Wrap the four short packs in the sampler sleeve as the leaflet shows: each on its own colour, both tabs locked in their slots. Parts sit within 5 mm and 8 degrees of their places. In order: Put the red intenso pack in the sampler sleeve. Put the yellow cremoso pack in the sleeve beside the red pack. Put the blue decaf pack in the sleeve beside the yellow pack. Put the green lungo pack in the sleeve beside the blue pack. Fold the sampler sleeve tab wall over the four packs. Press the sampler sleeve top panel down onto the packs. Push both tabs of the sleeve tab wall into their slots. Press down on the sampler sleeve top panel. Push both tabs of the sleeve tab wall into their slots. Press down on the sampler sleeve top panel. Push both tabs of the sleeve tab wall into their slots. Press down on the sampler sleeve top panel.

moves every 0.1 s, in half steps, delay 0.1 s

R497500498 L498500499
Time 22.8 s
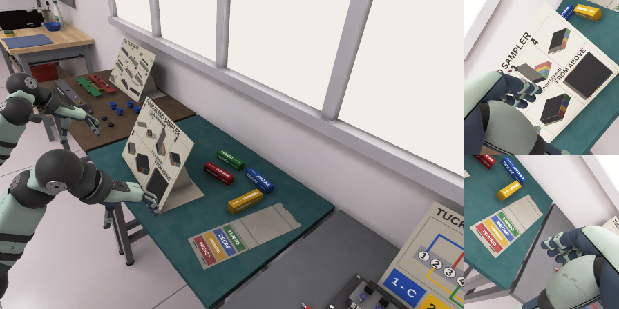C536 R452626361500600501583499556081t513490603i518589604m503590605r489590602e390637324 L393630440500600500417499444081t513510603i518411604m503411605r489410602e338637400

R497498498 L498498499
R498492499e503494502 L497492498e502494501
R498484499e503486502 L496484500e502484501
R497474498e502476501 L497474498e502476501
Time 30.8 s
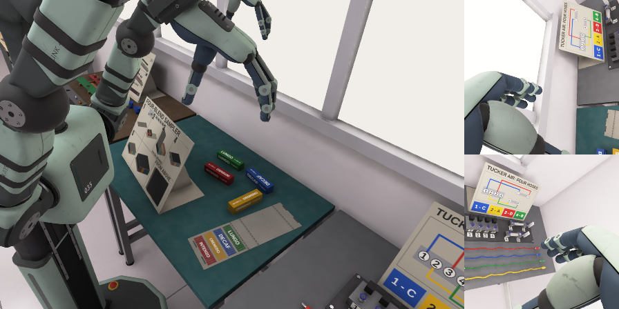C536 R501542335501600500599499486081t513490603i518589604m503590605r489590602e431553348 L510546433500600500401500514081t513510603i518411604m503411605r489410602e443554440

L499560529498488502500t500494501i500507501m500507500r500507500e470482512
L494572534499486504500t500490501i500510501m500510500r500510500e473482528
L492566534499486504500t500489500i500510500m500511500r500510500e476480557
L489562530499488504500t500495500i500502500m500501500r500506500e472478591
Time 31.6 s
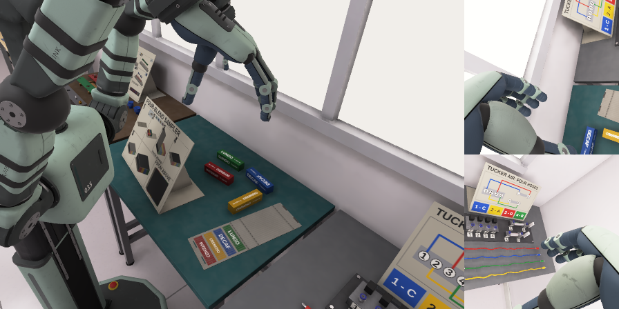C536 R501542335501600500599500486081t513490603i518589604m503590605r489590602e431553348 L509575447495600498400495494059t513495605i518425606m503423605r490424602e431548471

L490608545497478507500t500495500i500501500m500502500e497524582
L490610545497478507500t501483499i500509500m500505500
L490608547499478504500t500499500i500501500m500501500
L490608547499480504500t500504500
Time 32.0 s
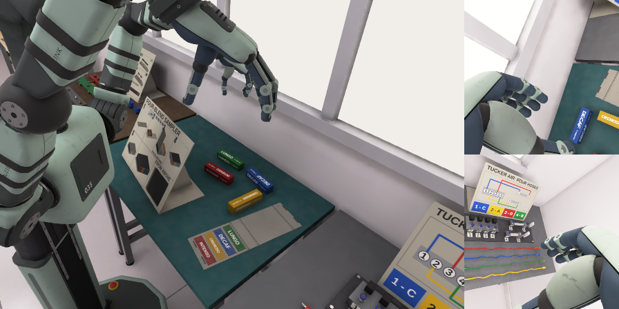C536 R501542335500600500599500486081t513490603i518589604m503590605r489590602e431553348 L507598456492600495403491478044t513485605i518430606m503428605r490426602e431554488

L490606547499480506500
L491606549497478507500
L490606547499478504500
L490608547499478504500
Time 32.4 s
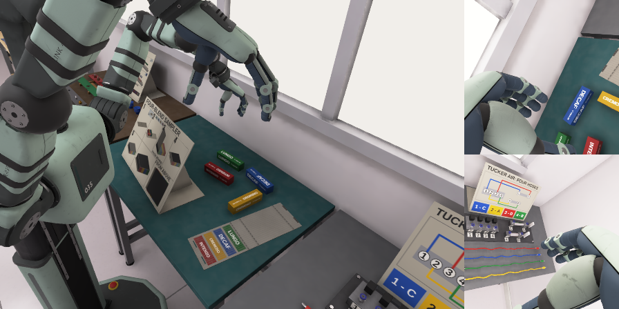C536 R501542335500600500599500486081t513490603i518589604m503590605r489590602e431553348 L506620466489599492408487464055t513494605i518427605m503427605r490426602e434562498

L490606547499480506500
L490606547497480507500e527548538
L490606547499478504500e527550536
L490606547499478504500e526550530
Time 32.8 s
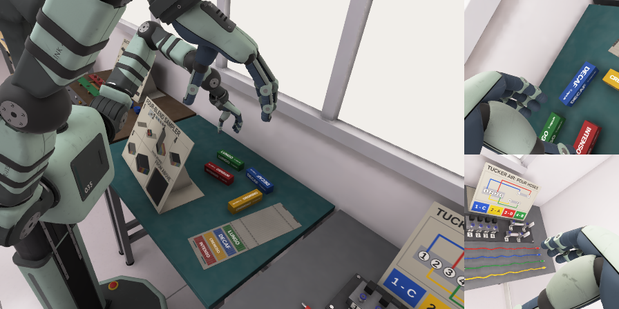C536 R501542335500600500599500486081t513490603i518589604m503590605r489590602e431553348 L505643476486598489415483451055t513494605i518426605m503427605r490426602e439571506

L490604547499478504500e525548526
L490604547499478504500
L489606549499478504500
L489606549499480504500
